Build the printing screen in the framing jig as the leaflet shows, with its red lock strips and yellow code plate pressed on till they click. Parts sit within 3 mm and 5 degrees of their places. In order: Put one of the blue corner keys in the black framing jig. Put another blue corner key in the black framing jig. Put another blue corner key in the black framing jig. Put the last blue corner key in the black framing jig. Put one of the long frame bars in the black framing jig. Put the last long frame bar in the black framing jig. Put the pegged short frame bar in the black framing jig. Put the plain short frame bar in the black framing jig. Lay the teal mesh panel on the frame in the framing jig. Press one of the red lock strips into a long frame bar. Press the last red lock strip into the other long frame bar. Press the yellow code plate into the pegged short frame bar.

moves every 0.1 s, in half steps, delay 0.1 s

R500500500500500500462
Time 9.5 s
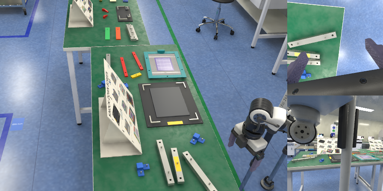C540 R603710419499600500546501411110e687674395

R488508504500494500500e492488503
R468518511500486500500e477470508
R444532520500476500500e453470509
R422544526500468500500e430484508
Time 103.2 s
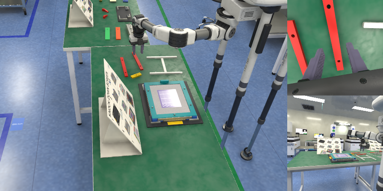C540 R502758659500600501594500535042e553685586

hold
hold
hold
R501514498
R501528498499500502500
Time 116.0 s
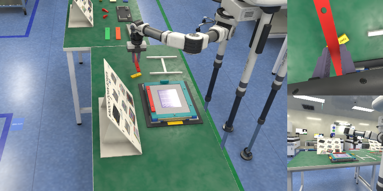C540 R502750622499600500598501520019e573682566

R590502427
R590502427501502498500
R590502427
R589500426500502500500
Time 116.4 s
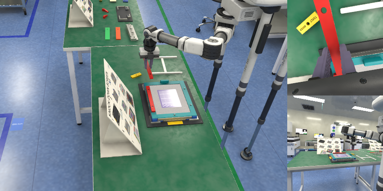C540 R521750607499600500598501519019e594681555

R589500426
R590500427
R590500427501502498500
R590500427
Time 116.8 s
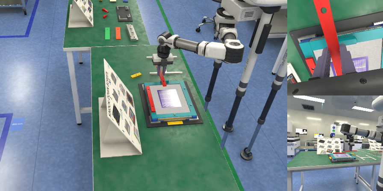C540 R540750592498600500598502518019e619680549

R590500427
R590500429
R588502428498502499500
R584514431e605516528
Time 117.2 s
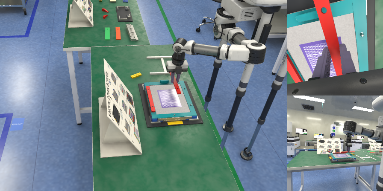C540 R559750577499600500598501517019e645680551

R578528437501502498500
R554542457
R529544477
R509530493
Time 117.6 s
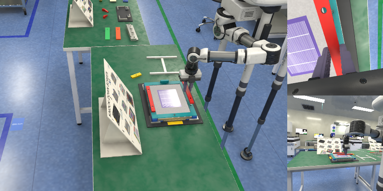C540 R574755565499600501599501516019e664684556

hold
hold
hold
hold
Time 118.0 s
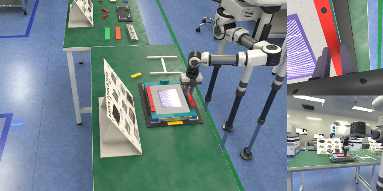C540 R576759564499600500599501516019e664686557

R498504499
R498508499
R499514502
R499516502
R500518500
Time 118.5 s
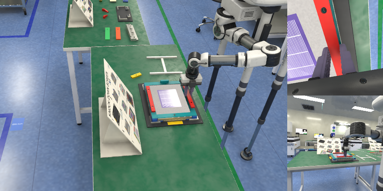C540 R575760564499600500599501516019e664687556

R501516498
R500514500
R500510500
R500510500
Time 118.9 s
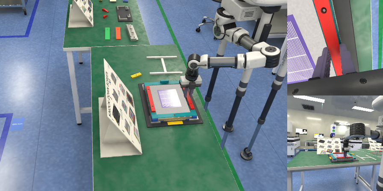C540 R575763564499600500599501516019e664688556

hold
R500502500
R500494500
R500492500
hold
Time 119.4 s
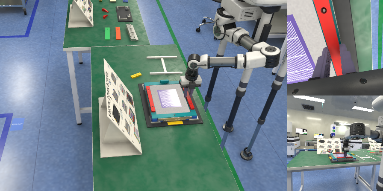C540 R575763564499600500599501516019e664688556

hold
hold
R499502502
R499506502502502501515
R500504500502502501513
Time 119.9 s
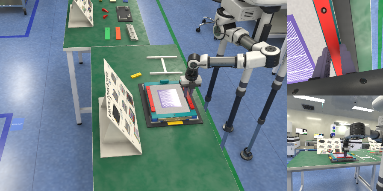C540 R575763564500600500599500516019e664687556

hold
R498502499500500500500
hold
hold
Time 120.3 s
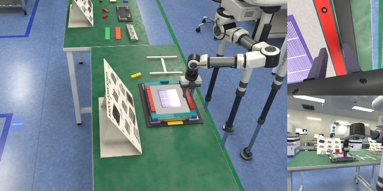C540 R575763564500600499599501516032e663688556

R502496501
R502480501
R499464502500496500512
R491454505500486500500
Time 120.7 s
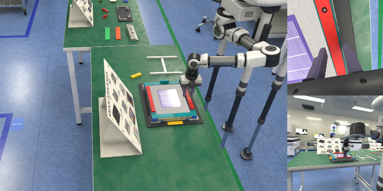C540 R575761564500600500599500516032e664687556

R482452512500474500500
R467460523500466500500
R454472533500462500500
R447484539500460500500
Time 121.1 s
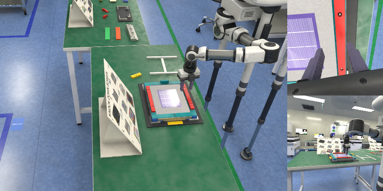C540 R570752567500600500594501535044e660682555

R447494541500460500500
R444498542500462500500
R444500542500462500500
R445500540500462500500
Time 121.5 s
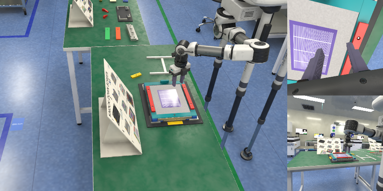C540 R559750576500600500580500560044e646679551

R447500541502460501500
R445500540499460502500
R444500542499462502500
R444500542500462500500
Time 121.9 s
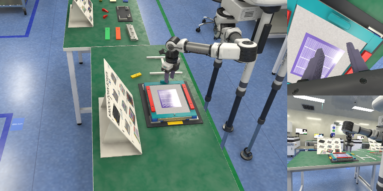C540 R547750584500600500560500580044e631678549

R445500540500462500500
R445500540500462500500
R444500542499460502500
R444500542499460502500
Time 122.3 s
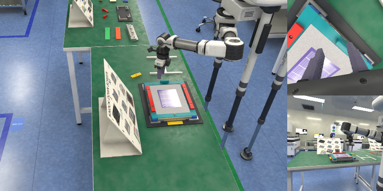C540 R536750593500600500536500593044e615677550

R447500541499462502500
R445500540502462501500
R445500540502462501500
R444500542500462500500
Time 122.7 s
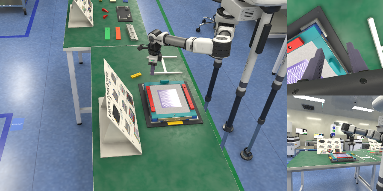C540 R524750601500600501508499600044e601676553

R446500543499462502500
R447500541499460502500
R445502540500460500500
R445512538500462500500
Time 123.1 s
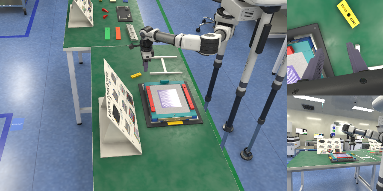C540 R513750610500600501480499598044e588676559

R450524538499462502500
R459538531499462502500
R471546523499464502500
R484546513500470500500
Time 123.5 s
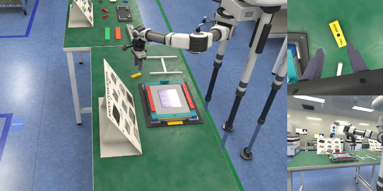C540 R503756617500600501454499589044e576678565

R492534503501480503500
R497518501501490503500
R501508498500496500500
hold
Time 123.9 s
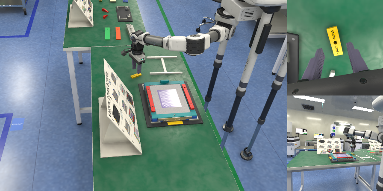C540 R502762618499600501443499582044e573682566

R500500500
R500502500
R499516502
R499534502
R499542502
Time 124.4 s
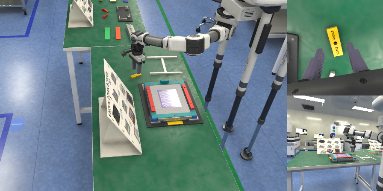C540 R502764618499600501443499582044e572682567

R500538500
R500524500e502520496
R500512500
hold
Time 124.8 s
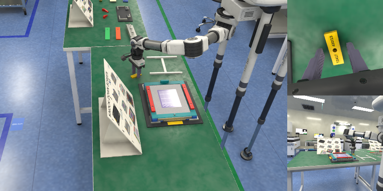C540 R501771618499600501443499582044e571687567

R500502500
R500500500500500500465
hold
R500500500
hold
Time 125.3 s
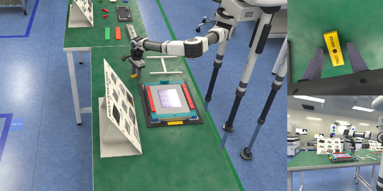C540 R501772618499600501443499582041e571688567

R500502500
hold
hold
hold
R500480500
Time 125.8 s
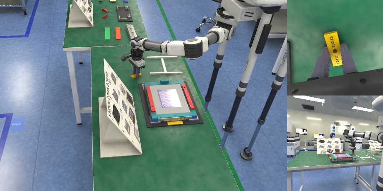C540 R501772618500600501443499582021e571688567

R501456498499502502500
R504428491499506502500
R511412479500510500500
R524414458501512498500
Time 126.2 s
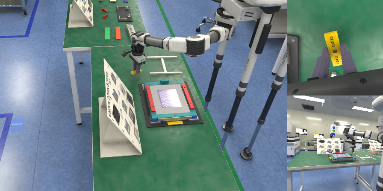C540 R502761617498600500445499583021e573683566

R538434433501512498500
R550464415500510500500
R554486405500512500500
R555498402501512498500
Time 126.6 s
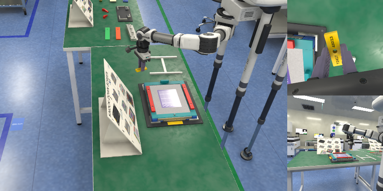C540 R511750602498600501452499588021e586675560

R555502402499512497500
R557502402498512499500
R557500402500512500500
R557500402500510500500
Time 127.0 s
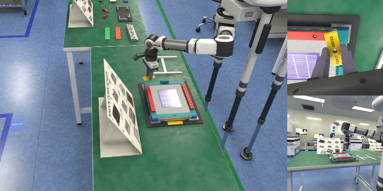C540 R522750582499600500460499592021e604675553

R555500402500510500500
R555500402498512499500e574512489
R555500402498512499500
R557500402500512500500
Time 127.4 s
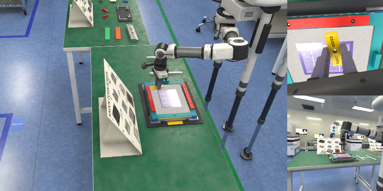C540 R534750562499600500468500595021e621676550

R557502402501512498500
R557500402500512500500
R555502402500510500500
R554514405500510500500
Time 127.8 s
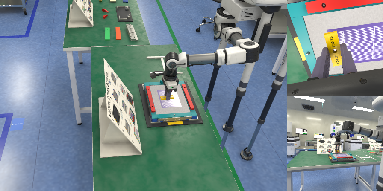C540 R546750541498600500476499597021e634678550

R550528415498512499500
R534540443498510499500
R517542470498506499500
R504528491
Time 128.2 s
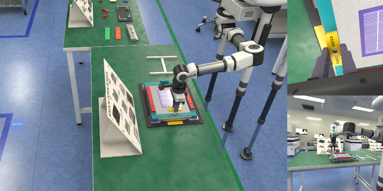C540 R555756526499600500483499599021e641682550

R501512498
R500500500500500500500
hold
R500500500
R499504502
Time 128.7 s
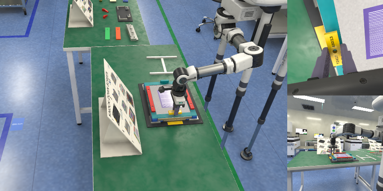C540 R555758525499600500484500599021e641684549

R499508502
R499514502
R500516500
R500518500
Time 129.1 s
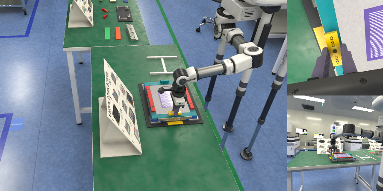C540 R555761526499600500484500599021e641685549

R500518500
R500514500
R500510500
R500510500
hold
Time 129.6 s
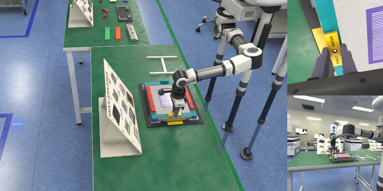C540 R555763526499600500484500599021e640687549

R500502500
R500494500
R500492500
hold
hold
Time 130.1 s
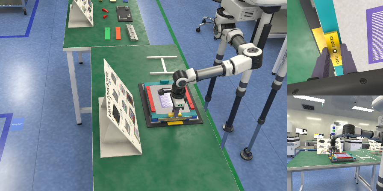C540 R555762526499600500484500599021e641686549

hold
R500500500
R500504500500500500514
R500504500500500500513
hold
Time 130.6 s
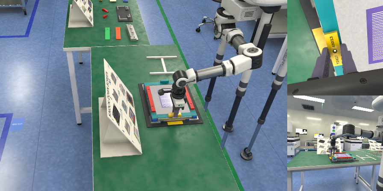C540 R555763526499600500484500599021e640686549

hold
hold
hold
R500496500
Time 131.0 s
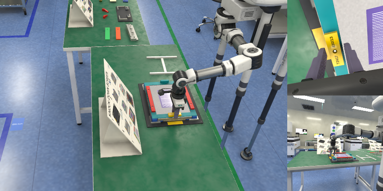C540 R555763526499600500484500599034e640686549

R500482500
R500460500500500500536
R500434500
R500414500
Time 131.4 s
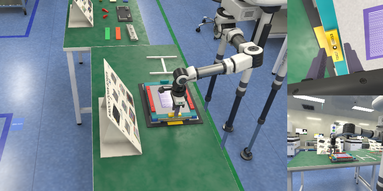C540 R555757526499600500484500599034e641684549

R500404500
R500404500
R500422500
R500446500
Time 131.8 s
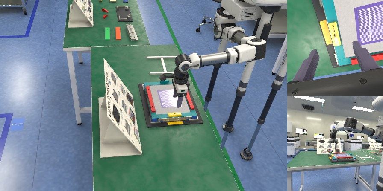C540 R555740526499600500484500599066e642675551

R500472500
hold
hold
hold
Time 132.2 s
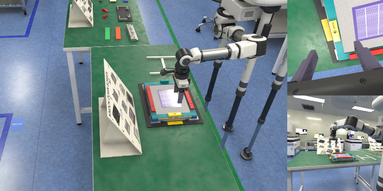C540 R555733526499600500484500599070e641671552

hold
hold
hold
hold
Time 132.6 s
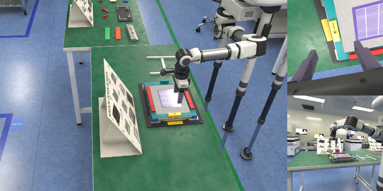C540 R555733526499600500484500599070e641671552

hold
hold
hold
hold
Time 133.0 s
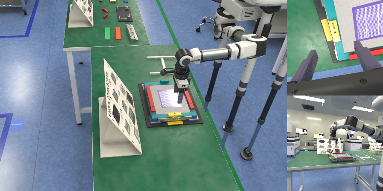C540 R555733526499600500484500599070e641671552

done
